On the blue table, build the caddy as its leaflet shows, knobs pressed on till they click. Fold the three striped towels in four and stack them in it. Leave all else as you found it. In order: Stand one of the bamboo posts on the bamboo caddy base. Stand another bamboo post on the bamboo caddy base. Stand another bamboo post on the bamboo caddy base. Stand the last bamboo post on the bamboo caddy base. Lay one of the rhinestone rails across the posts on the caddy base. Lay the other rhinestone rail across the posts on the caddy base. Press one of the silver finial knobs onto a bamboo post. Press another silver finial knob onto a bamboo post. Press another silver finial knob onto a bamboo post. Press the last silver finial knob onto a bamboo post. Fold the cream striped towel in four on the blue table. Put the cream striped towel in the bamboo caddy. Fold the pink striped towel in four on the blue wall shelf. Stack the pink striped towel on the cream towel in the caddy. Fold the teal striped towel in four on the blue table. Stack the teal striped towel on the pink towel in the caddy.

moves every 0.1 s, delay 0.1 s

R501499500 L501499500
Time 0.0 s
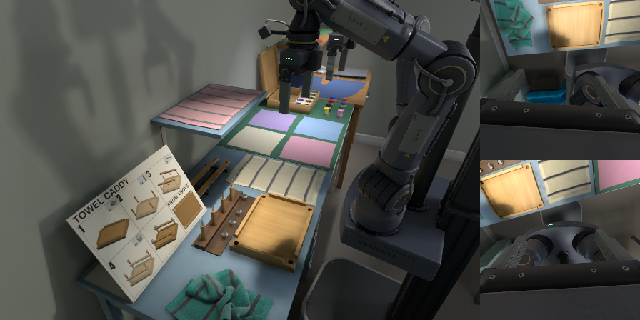C532 R575568493500600500555500583110e641540521 L531563419500600500555500584110e599538401

L501502500
L501506500
R502500500 L501513502500499500500
L500520503
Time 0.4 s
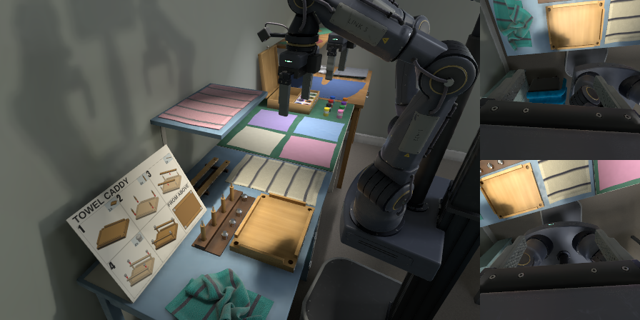C532 R575568493500600500555500583110e641540521 L531566419500600500554500584110e600538401

L499528503500498500500
L498535504500497500500
L497541505500497500500
L497543505500498501500e506500505
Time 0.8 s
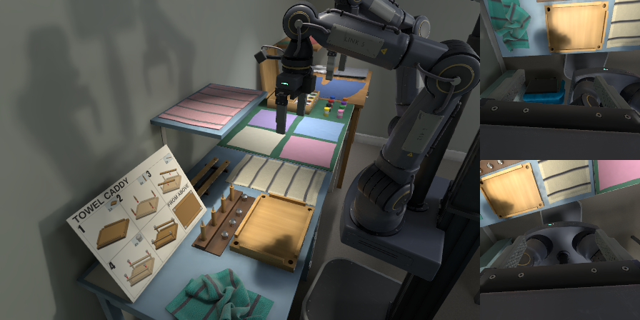C532 R575568493500600500555500583110e641540521 L530579421500600499551500586110e603538402

L497548506500497501500e503500504
L497549506501496500500e498500501
L497550506501497500500e492499498
L496552506500497500500e488500495
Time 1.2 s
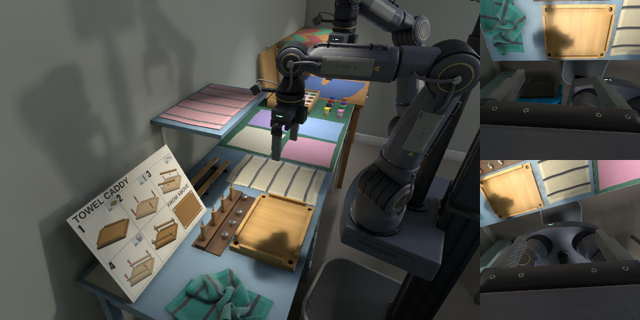C532 R575568493500600500555500583110e641540521 L528600424500600500547500588110e603538403

L497549506500497501500
L497547505500497501500
L497544505500497500500
L497541505501497500500
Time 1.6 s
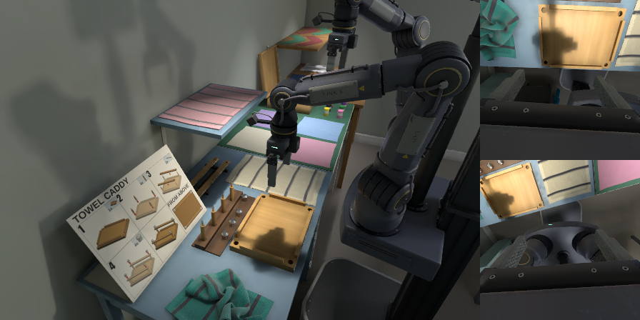C532 R575568493500600500555500583110e641540521 L526622426500600499544500590110e596538400

L498535505
L499529504500498501500
L499522503
L499514502500499500500
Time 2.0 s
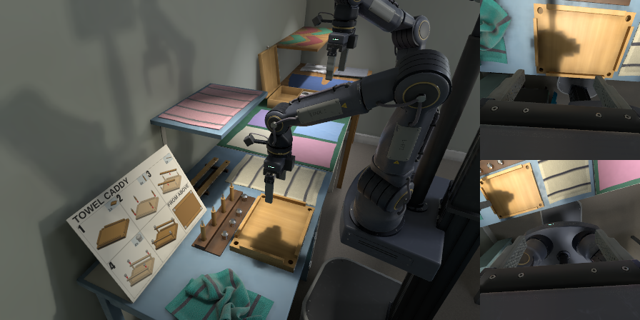C532 R575568493500600500555500583110e641540521 L525636428500600500540500591110e585541393

L500507501
hold
hold
hold
hold
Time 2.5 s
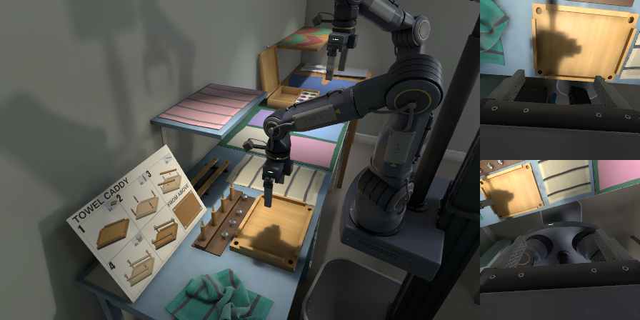C532 R575568493500600500555500583110e641540521 L524639428500600500540500592110e581542391

hold
L502499499
hold
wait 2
L497501500
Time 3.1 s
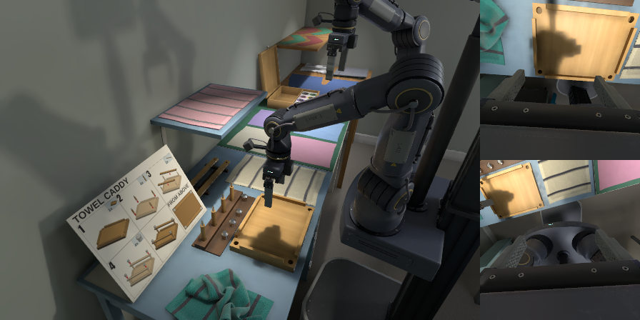C532 R575568493500600500555500583110e641540521 L524639428500600500540500592110e581542391

L492503500
L484506501
L478509501
L471513501e460522481
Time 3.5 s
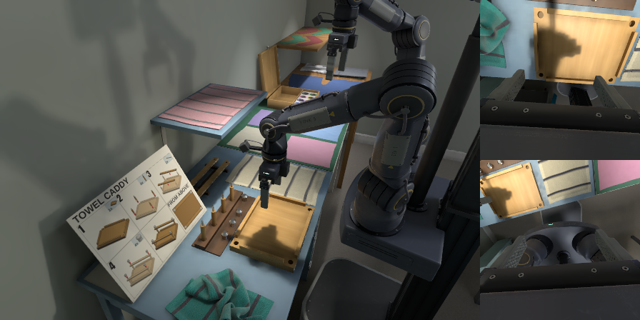C532 R575568493500600500555500583110e641540521 L520641428500600500540500592110e576544388

L466514501
L461516501
L459517502
L459517502
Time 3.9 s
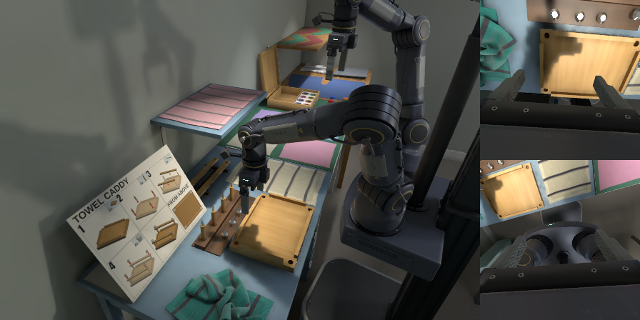C532 R575568493500600500555500583110e641540521 L506647428501600500540500592110e558555381

L459517502
L460516502e467529503
L464515502e471528504
L469513501
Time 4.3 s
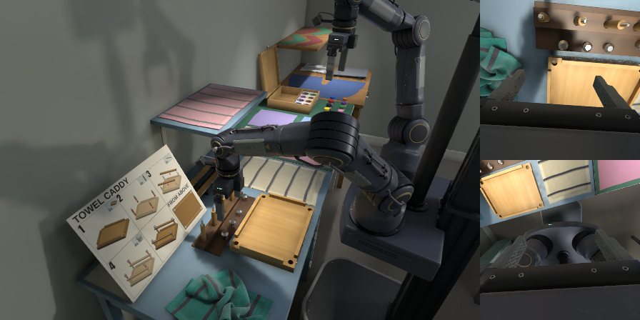C532 R575568493500600500555500583110e641540521 L487655429501600500540500592110e542567382

L474511501
L482507501
L489503501
L495501500
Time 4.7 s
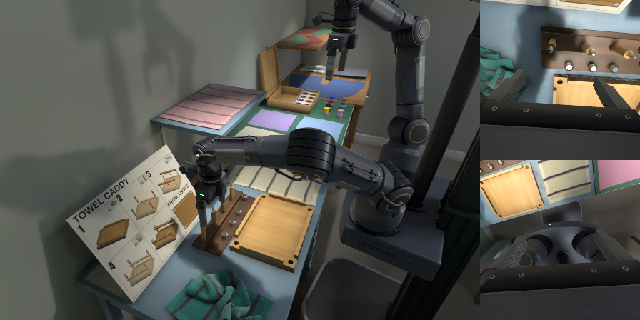C532 R575568493500600500555500583110e641540521 L476660429501600500540500592110e534576384

hold
L501499501
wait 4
L501498501
hold
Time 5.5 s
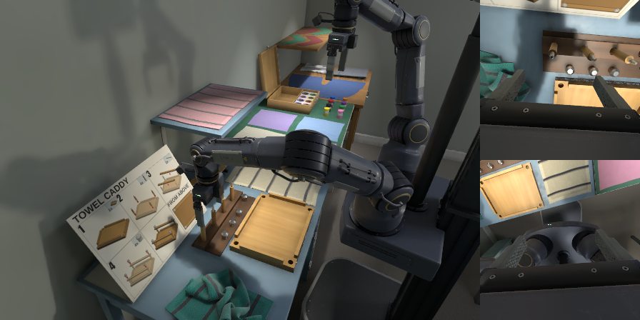C532 R575568493500600500555500583110e641540521 L474661429500600500540500592110e533577384

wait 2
L500500500500500500493
L498502500500500500476
L495505499
L492507499500500500460
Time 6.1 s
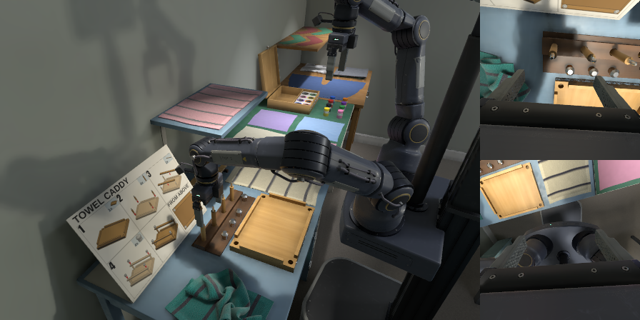C532 R575568493500600500555500583110e641540521 L473661430500600500540500592110e532577385

L490508499500500501462
L490510499500500501461
L491512498
L493513499500500500483
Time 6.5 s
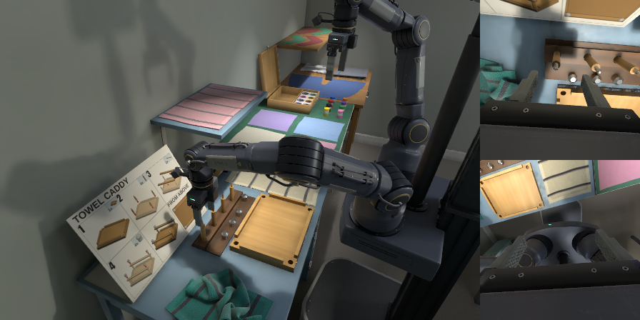C532 R575568493500600500555500583110e641540521 L469665429500600500540500592061e530581386

L496514499
L498515500500500500497
L500520500e494513499
L501523500e494514499
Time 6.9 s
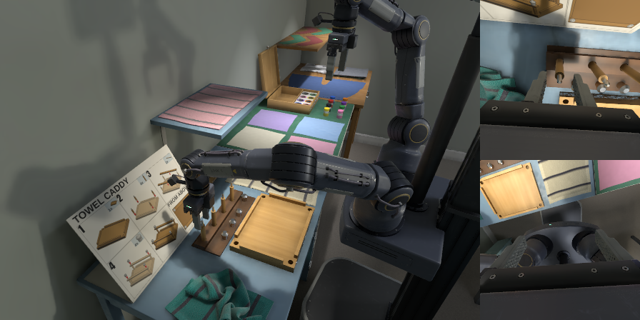C532 R575568493500600500555500583110e641540521 L466671428500600500540500592041e527586387

L502522500e495513499
L502517500
L501508500
hold
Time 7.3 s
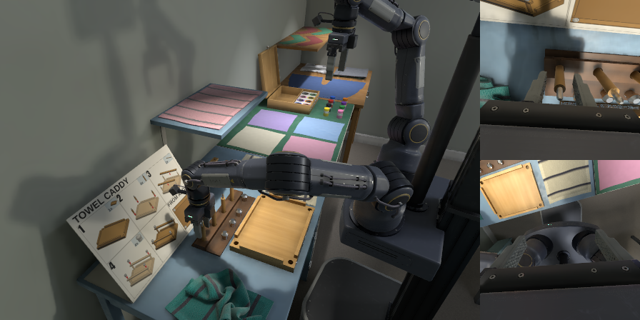C532 R575568493500600500555500583110e641540521 L466681428500600500540500592041e525591386

hold
hold
L501499501500500501460
hold
hold
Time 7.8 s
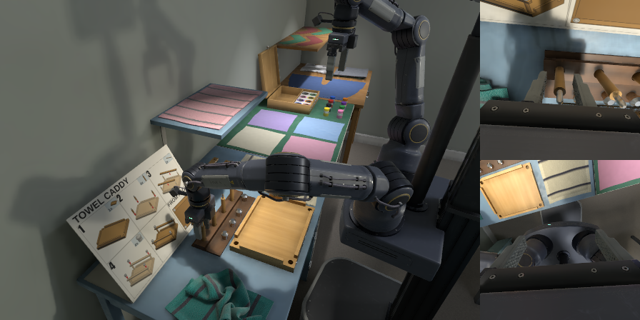C532 R575568493500600500555500583110e641540521 L466682429500600500540500592041e524591386

hold
hold
hold
hold
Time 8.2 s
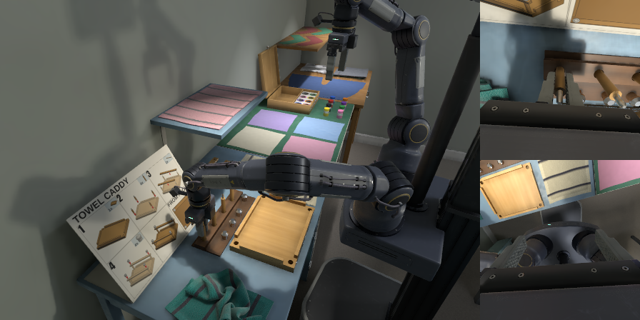C532 R575568493500600500555500583110e641540521 L466682429500600500540500592015e524591386

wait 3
L501494500
L501489500
L501483500
L502480500
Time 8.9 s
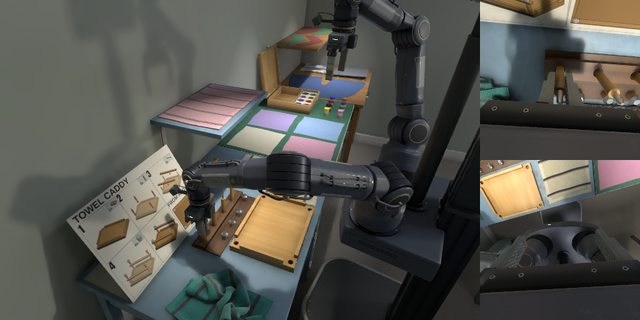C532 R575568493500600500555500583110e641540521 L466680428500600500540500592015e525590386

L507476497
L514476494
L521480492
L525486490500500499500
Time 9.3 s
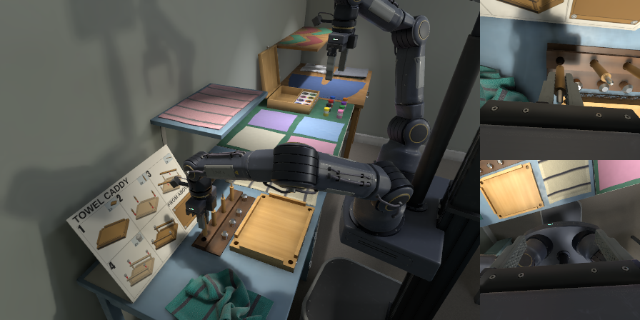C532 R575568493500600500555500583110e641540521 L469671427499600500540500592015e529583385

L529493488e518484485
L534497488e520484484
L540499486e524480485
L543498486e527477488
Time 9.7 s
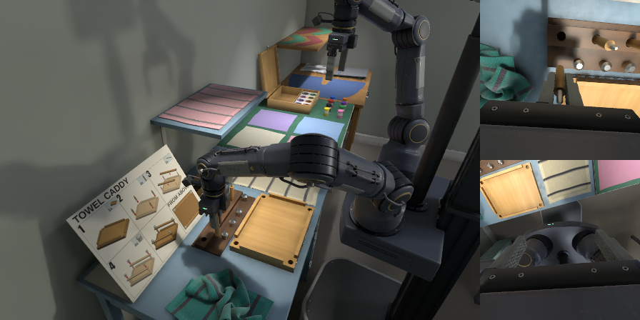C532 R575568493500600500555500583110e641540521 L481667422500600500540500592015e537576379

L546499485e530476490
L547499485e531475493
L548499485e532475496
L548499485e533475499
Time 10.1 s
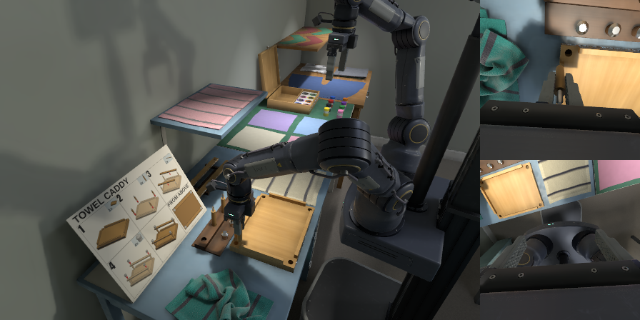C532 R575568493500600500555500583110e641540521 L500667416500600500540500592015e550565375

L546499486e533477503
L542499487500500500500e531478506
L537499489
L532499490
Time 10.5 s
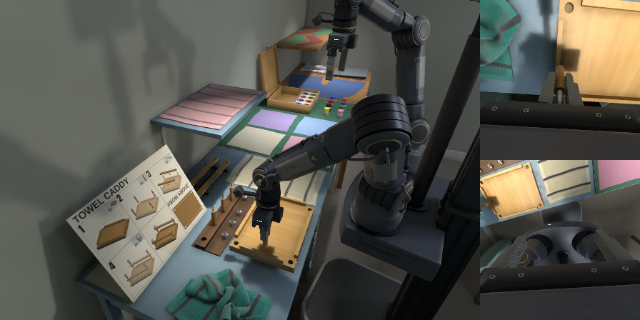C532 R575568493500600500555500583110e641540521 L519667410500600500540500592015e564554376

L527502491
L523505493
L520509494
L519511494
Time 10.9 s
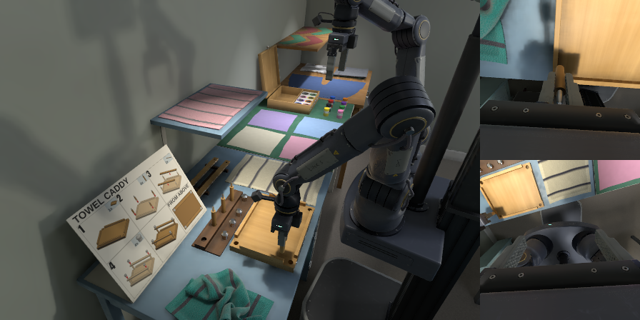C532 R575568493500600500555500583110e641540521 L531669407500600500540500592015e572549380

L515510495
L510508497
L505504499
L502501500
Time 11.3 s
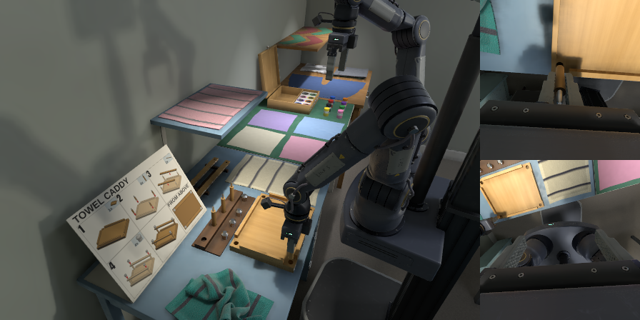C532 R575568493500600500555500583110e641540521 L537673405500600500540500592015e572549380

hold
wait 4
L501500499
hold
hold
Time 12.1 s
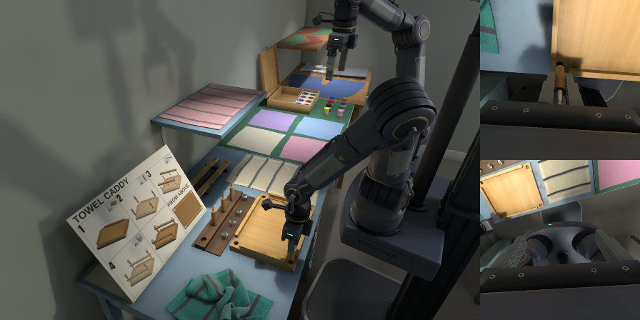C532 R575568493500600500555500583110e641540521 L537674404500600500540500592015e571549380

hold
L501501500
L501503501
L500505501
L501506500
